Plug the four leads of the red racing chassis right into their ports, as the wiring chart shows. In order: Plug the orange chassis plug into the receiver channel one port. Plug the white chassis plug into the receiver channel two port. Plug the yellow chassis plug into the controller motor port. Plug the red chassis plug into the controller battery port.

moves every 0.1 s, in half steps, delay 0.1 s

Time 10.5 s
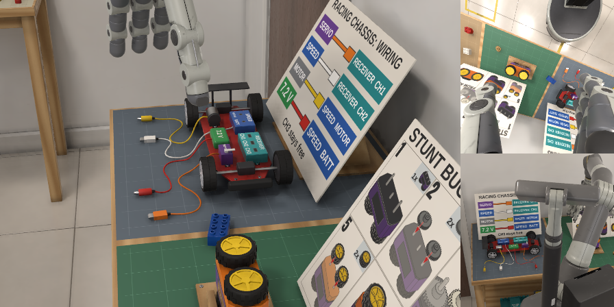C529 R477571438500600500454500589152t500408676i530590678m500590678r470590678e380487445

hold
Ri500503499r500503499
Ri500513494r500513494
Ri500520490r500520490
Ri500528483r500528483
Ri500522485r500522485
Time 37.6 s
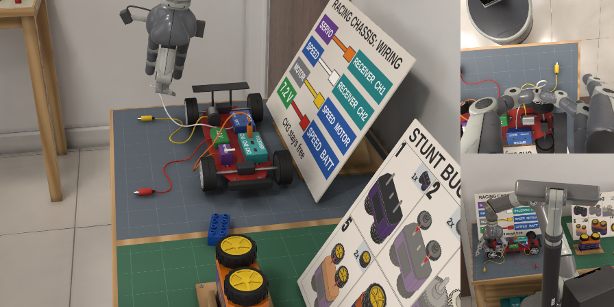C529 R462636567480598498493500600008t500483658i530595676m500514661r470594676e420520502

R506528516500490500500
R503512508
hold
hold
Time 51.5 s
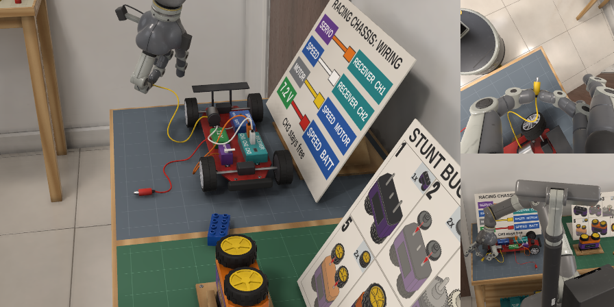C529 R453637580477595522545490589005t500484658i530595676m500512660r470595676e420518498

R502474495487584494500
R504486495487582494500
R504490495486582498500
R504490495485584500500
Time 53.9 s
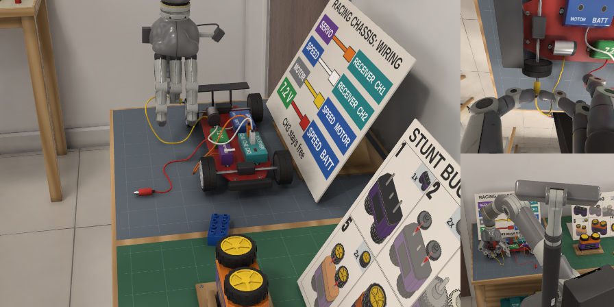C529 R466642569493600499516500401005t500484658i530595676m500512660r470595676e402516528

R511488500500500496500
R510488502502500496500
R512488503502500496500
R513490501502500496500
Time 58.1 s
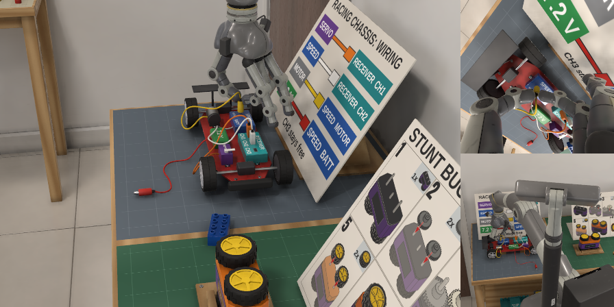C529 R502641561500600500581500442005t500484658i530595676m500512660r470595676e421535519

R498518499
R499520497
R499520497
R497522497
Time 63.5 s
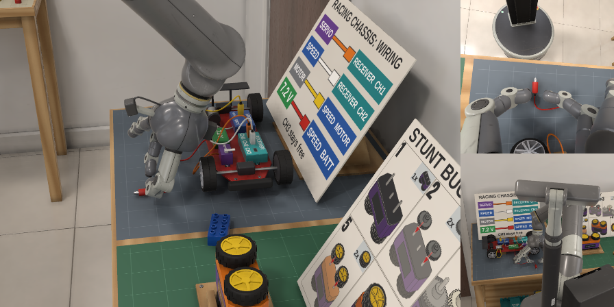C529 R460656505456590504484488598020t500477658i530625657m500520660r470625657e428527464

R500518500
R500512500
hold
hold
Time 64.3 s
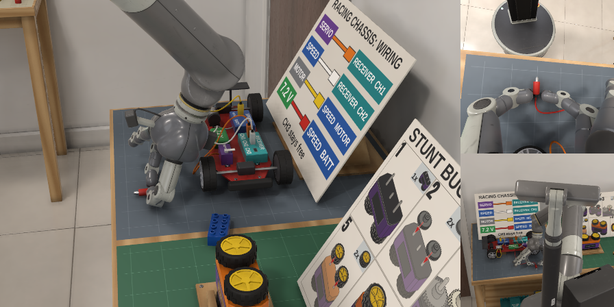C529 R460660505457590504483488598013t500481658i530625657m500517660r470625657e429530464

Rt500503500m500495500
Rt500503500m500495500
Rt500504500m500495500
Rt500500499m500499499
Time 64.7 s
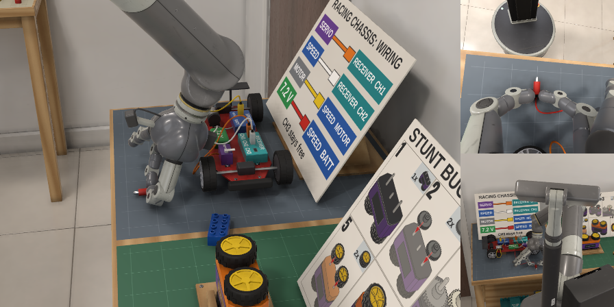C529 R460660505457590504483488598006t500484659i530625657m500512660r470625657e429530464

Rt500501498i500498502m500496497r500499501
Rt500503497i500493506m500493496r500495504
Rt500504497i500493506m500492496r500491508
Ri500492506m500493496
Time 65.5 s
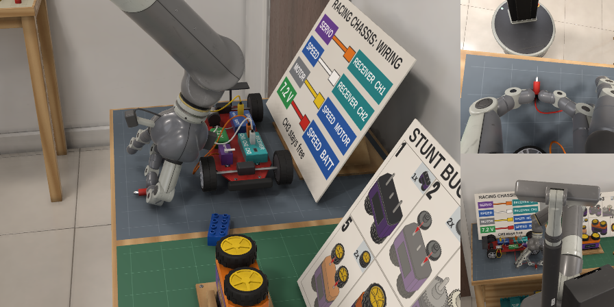C529 R460660505457590504483488598005t500483658i530613666m500512660r470613667e429530464

R500496500t500509495i500492505m500486492r500497502
R500492500i500492505
R500484500498504499500t500510495i500492505m500485492
R500474500498512499500i500494503r500498501
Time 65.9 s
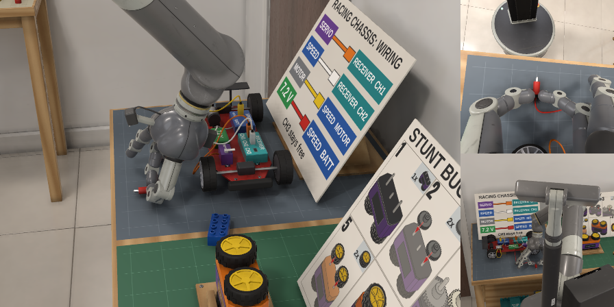C529 R460659505457590504483488598005t500483658i530602673m500512660r470608670e429529463

R501456498499526497500m500485491
R502440496499542493500r500497502
R503428497498560490500i500497501r500496502
R503426497496576489500
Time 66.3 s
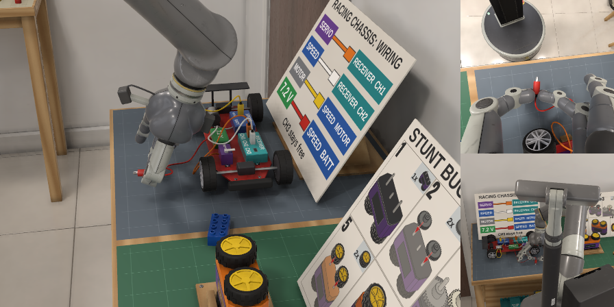C529 R461648505463592513509489599005t500484659i530597675m500512661r470606671e424521460

R506438496493582490500
R508454497492584490500r500497501
R509470500491586491500r500496502
R507482499490586493500
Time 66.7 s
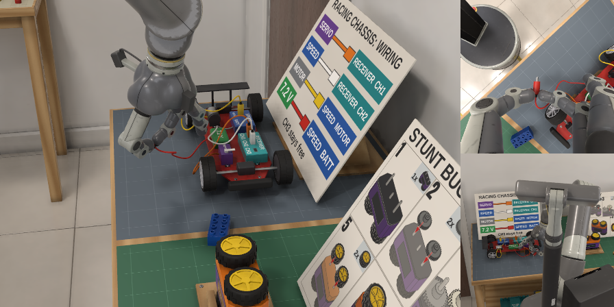C529 R463636505484596525566492575005t500484659i530595676m500512661r470601674e409503459

R509488500488584497500r500496502
R511490500486584498500
R510492502486582498500
R510492502487580501500
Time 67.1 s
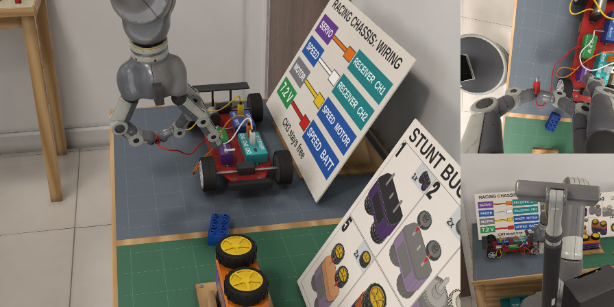C529 R465633505502598519598494519005t500484659i530595676m500512661r470597676e400494468

R513496501487582505500r500498501
R514500502486584507500
R516510503488584508500
R516520503487584509500e519522559
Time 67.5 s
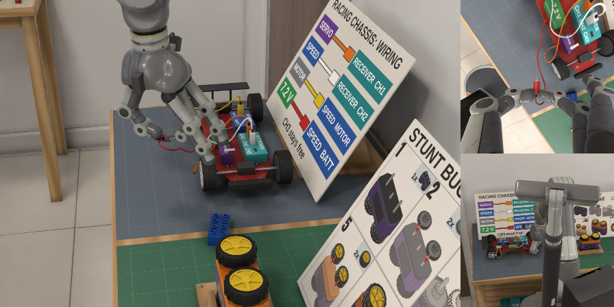C529 R468633505506600507590497456005t500484659i530595676m500512661r470596676e397492483

R520528500491582511500e531532553
R522534501492582512500e534540551
R517532501495574511500
R513528499496562509500
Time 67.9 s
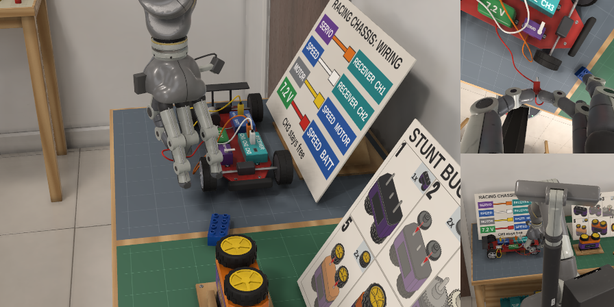C529 R472639505498600499546499411005t500484659i530595676m500512661r470595676e403499495

R510520498499544506500
R507512499500526504500
R504504500499512502500
hold
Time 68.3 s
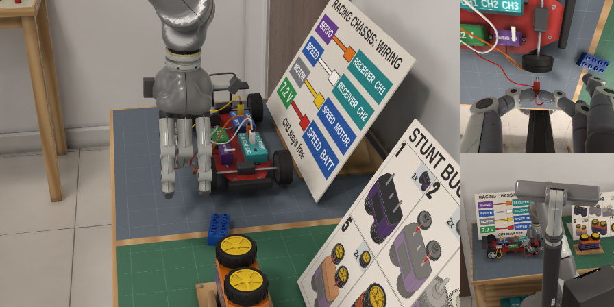C529 R474643504493600499517500401005t500484659i530595676m500512661r470595676e408505499

hold
hold
R504500502501500498500
R510500502502500496500
R513496501501500494500
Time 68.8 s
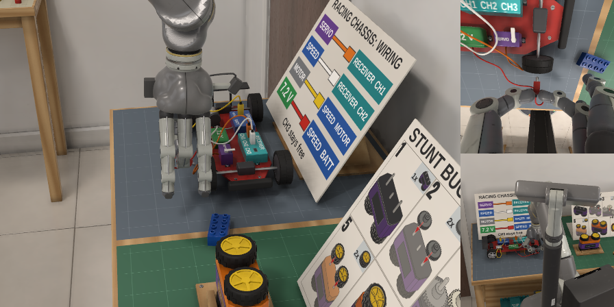C529 R475643505494600499517500401005t500484659i530595676m500512661r470595676e408505500

R513492501
R510488502501500498500
R510488502501500498500
R511488500502500496500
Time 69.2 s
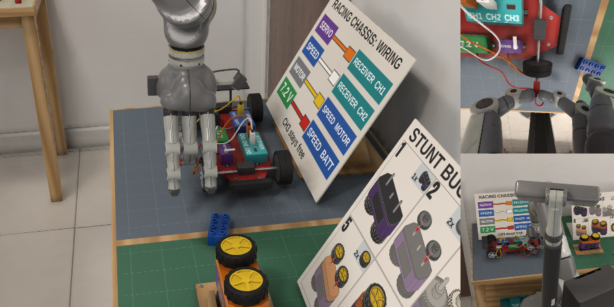C529 R477641505497600499517500401005t500484659i530595676m500512661r470595676e408505500

R510490502
R510490502
R513492501499500497500
R513492501
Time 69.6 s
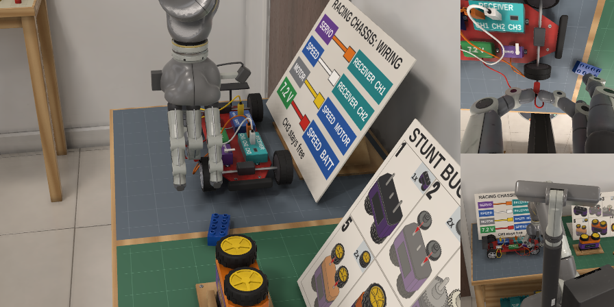C529 R480639506498600500517500401005t500484659i530595676m500512660r470595676e408504499

R513492501501500498500
R511496500501500498500
R508498501
R504496502
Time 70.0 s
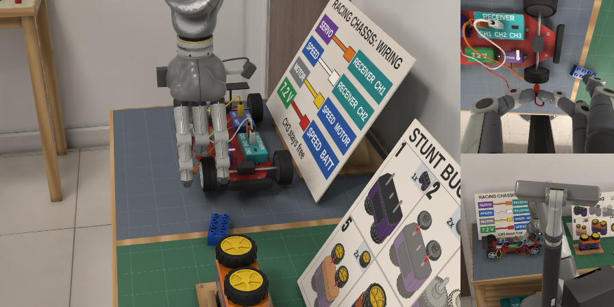C529 R482638506500600500517500401005t500484659i530595676m500511660r470595676e408504499

R500490500
R497478501
R498466504500498500500
R503460517500492500500
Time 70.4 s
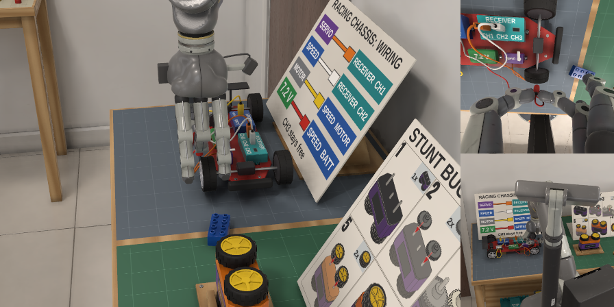C529 R483635506500600500517500401005t500484659i530595676m500511660r470595676e407503499

R512460532500484500500
R526470555500472500500
R534482575500464500500
R539492588500458500500
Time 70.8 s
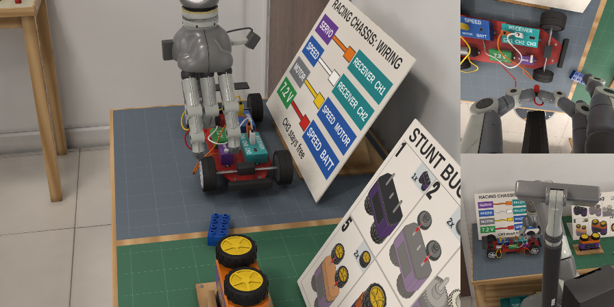C529 R486627513501600500529500404005t500484659i530595676m500512660r470595676e405502500

R543496594500454500500
R544498597500454500500
R543500594500454500500
R538508585500458500500
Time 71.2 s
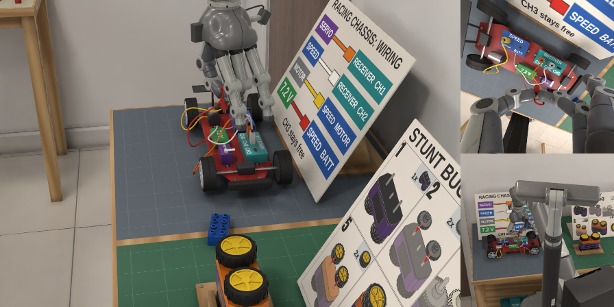C529 R495625534500600500560500420005t500484659i530595676m500512660r470595676e411512507

R533516574501464498500
R525530553501474498500
R516538533503484499500
R509540515
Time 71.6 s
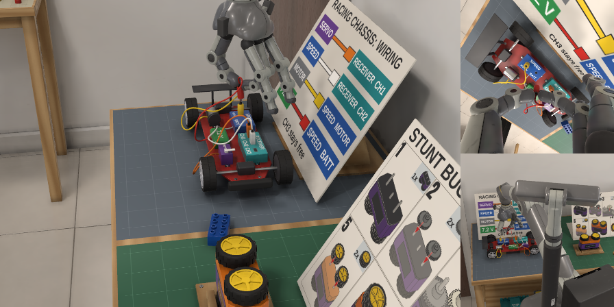C529 R502629550500600499580500439005t500484659i530595676m500512660r470595676e418525514

R503534503
R500524500501500498500
R500512500
hold
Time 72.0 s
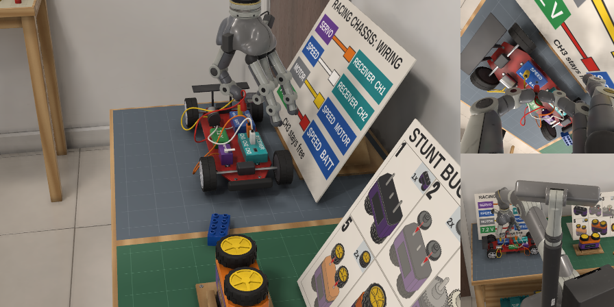C529 R504637552500600500581500442005t500484659i530595676m500512660r470595676e420530515

hold
hold
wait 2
R500502500
R500504500
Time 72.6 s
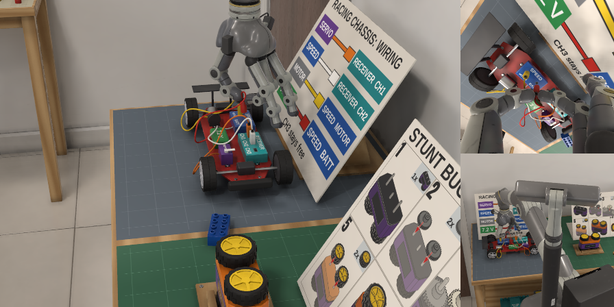C529 R504637552500600500581500442005t500484659i530595676m500512660r470595676e420530515

R500506500
R500508500
R498510499
R500512500
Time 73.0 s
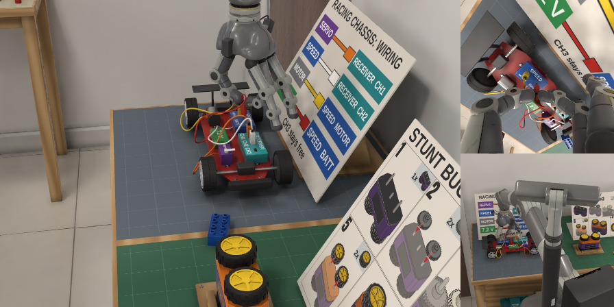C529 R504639552500600500581500442005t500484659i530595676m500512660r470595676e421530515

R500510500
R500510500
R500508500
R502510501
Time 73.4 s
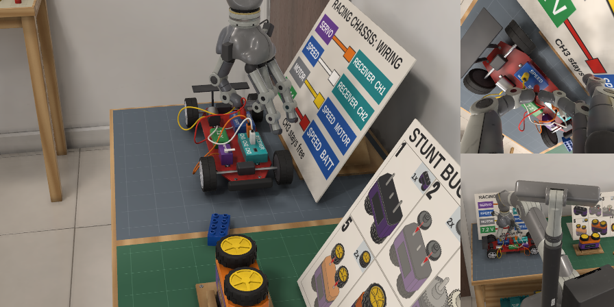C529 R503641552500600500581500442005t500484659i530595676m500512660r470595676e421531515

R502512501
R500514500
R498516499
R499516497
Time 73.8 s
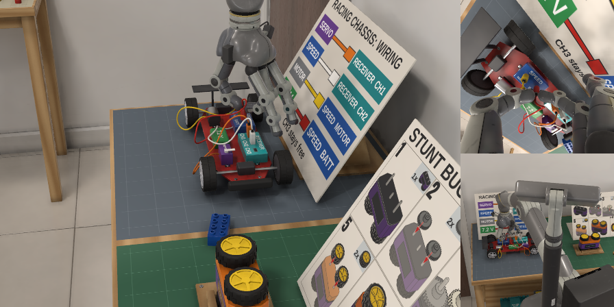C529 R504642552501600501581500442005t500483659i530595676m500512660r470595676e421532515

R499518497
R498520499
R498522499
hold
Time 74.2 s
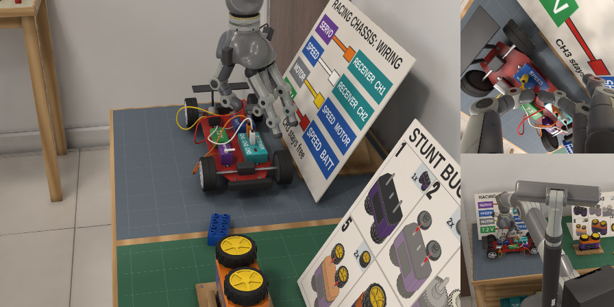C529 R504643552501600501581500442005t500483659i530595676m500512660r470595676e422532515

R498514499
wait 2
R498508499
R498504499
Rt500507496i500508496m500489495r500507496
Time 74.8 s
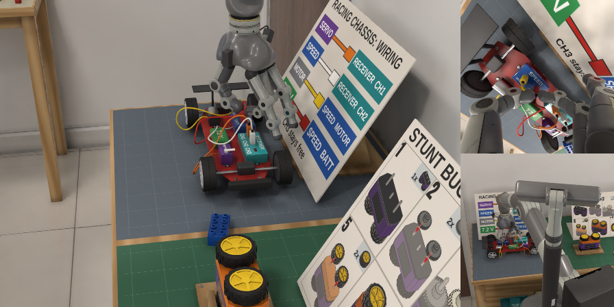C529 R504644552501600501581500442005t500483658i530595676m500512660r470595676e422533515

R498504499t500502498i500517491m500498498r500520488
Rt500498499i500522487m500504500r500521487
Ri500519487m500505500r500519487
Rt500497500i500514489m500505501r500514489
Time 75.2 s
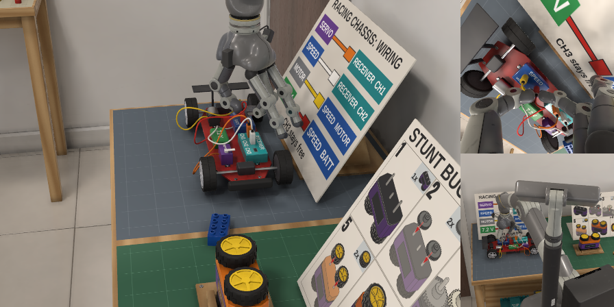C529 R504644552500600500581500442006t500483658i530610668m500513659r470611667e422533515

R500500500i500509492
R500496500m500501500
R500488500
R500474500
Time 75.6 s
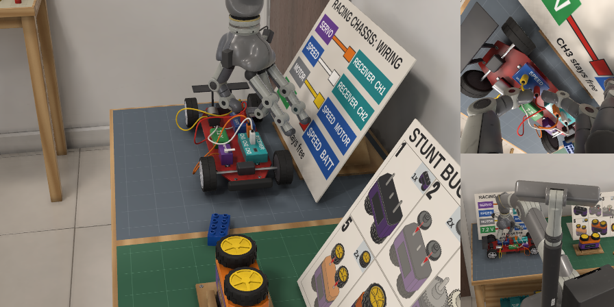C529 R503644552500600500581500442013t500481657i530624657m500517660r470624657e422533515

R498458499t500494500m500504500
R493442501t500485501m500513500
R484432506t500481503m500520505
R468430512499500502500t500484505
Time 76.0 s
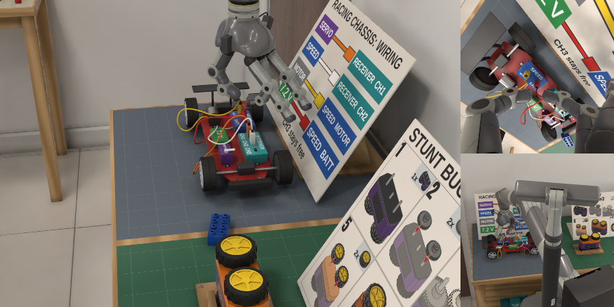C529 R503635552501600500581500442022t500476658i530624657m500521660r470625657e419528515

R452432518m500510504e465444495
R435438523t500495503
R424444527
R426452528
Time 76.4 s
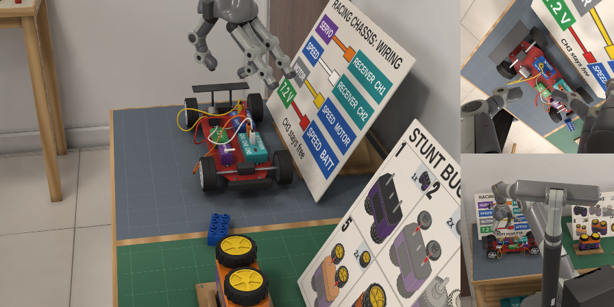C529 R493620556501600500581500442053t500461662i530625657m500537665r470625657e411514514

R439462523
R458474516
R474484510
R489494506
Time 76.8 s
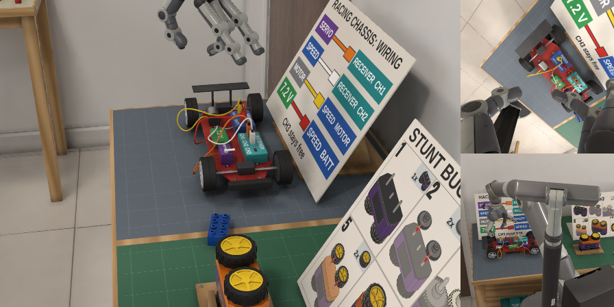C529 R479611561501600500581500442054t500460663i530624657m500537665r470625657e401504514

hold
R500500500
hold
hold
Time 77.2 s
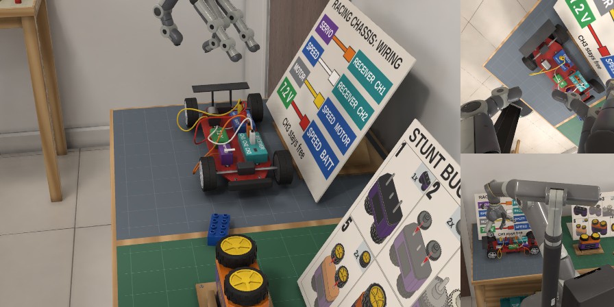C529 R478610562500600500581500442054t500460663i530624657m500537665r470625657e400504514

hold
hold
hold
hold
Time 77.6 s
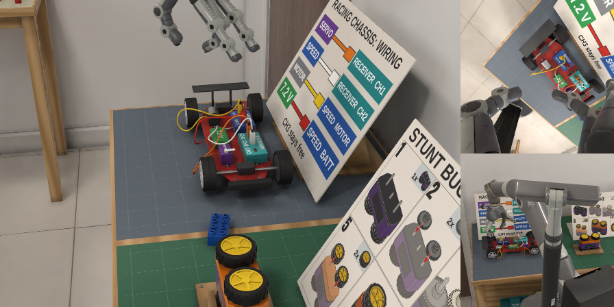C529 R478610562500600500581500442054t500460663i530624657m500537665r470625657e400504514

hold
hold
hold
hold
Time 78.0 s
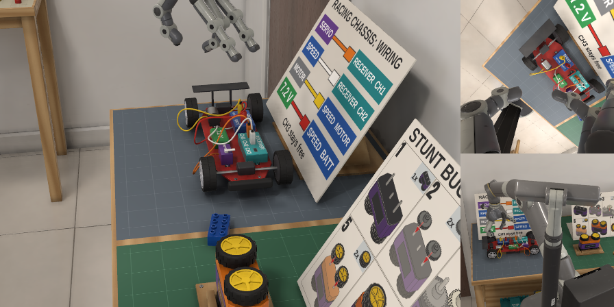C529 R478610562500600500581500442054t500460663i530624657m500537665r470625657e400504514

done
